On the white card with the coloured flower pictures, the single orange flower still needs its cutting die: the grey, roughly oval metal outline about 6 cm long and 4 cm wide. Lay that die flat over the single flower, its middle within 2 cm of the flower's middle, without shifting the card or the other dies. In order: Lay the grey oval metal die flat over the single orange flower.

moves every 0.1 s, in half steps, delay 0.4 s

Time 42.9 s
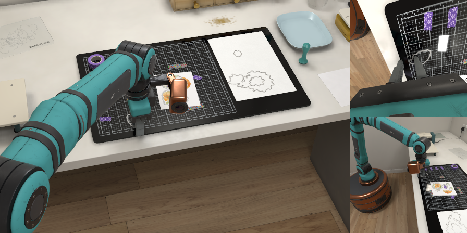C546 R480784505500600500475500597029

R499500489
R499500489500502500500
R499500489
R499500489500504500500
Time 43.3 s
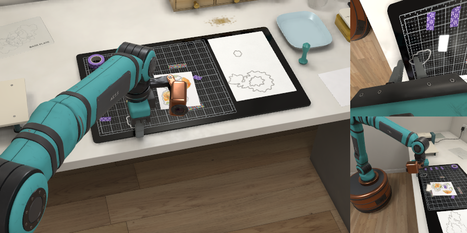C546 R480784504500600500476500597029

R499500489
R499500489
R499500489500502500500
R499500489
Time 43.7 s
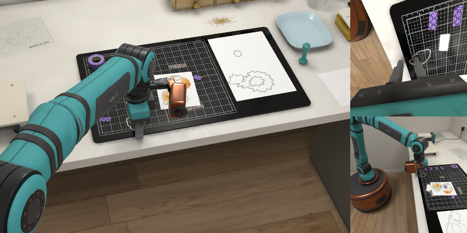C546 R480784503500600500478500597029

R500500490500504500500
R500500490
R498500490498504499500
R498500490
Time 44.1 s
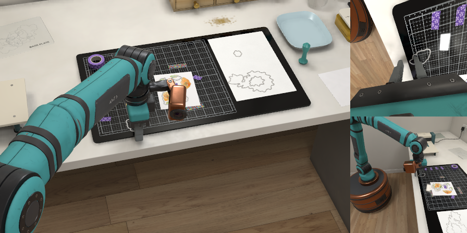C546 R480784501500600500479500598029

R498500490
R499500489500502500500
R499500489
R499500489500504500500
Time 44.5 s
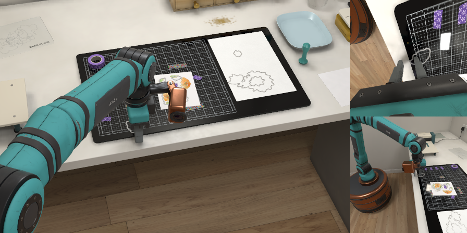C546 R480784500500600500481500598029

R499500489
R499500489
R499500489500502500500
R498500490
